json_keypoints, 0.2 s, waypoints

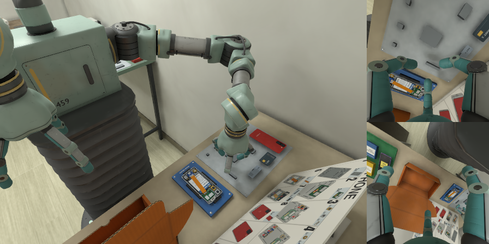R 312 -119 299, 0 0 -100, 0 100 0, 142, tips 0 -82 147, 71 41 147, -71 41 147. L 457 296 51, -4 7 -100, 51 86 4, 48, tips 0 33 134, 27 -16 133, -27 -16 133. Base. Camera 684 -86 608, -57 48 -66, 67 75 -4
{"right": {"points": [312.5, -119.2, 418.8, 312.2, -200.4, 298.8, 312.1, -38.3, 298.7], "thumb": [0.0, -81.8, 146.7], "index": [70.7, 40.8, 146.7], "middle": [-70.7, 40.8, 146.7]}, "left": {"points": [462.5, 287.7, 170.5, 474.3, 325.1, 52.1, 439.9, 266.9, 49.7], "thumb": [0.0, 32.9, 134.1], "index": [27.0, -15.5, 132.6], "middle": [-27.4, -15.5, 132.7]}, "base": [0.0, 0.0, 0.000]}

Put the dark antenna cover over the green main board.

{"right": {"points": [312.6, -119.5, 418.6, 312.3, -200.7, 298.7, 312.3, -38.6, 298.6]}, "left": {"points": [492.5, 347.6, 170.2, 514.9, 377.0, 51.0, 467.2, 328.6, 49.5], "thumb": [0.0, 32.0, 133.2], "index": [27.5, -15.9, 132.5], "middle": [-28.0, -15.7, 132.6]}}
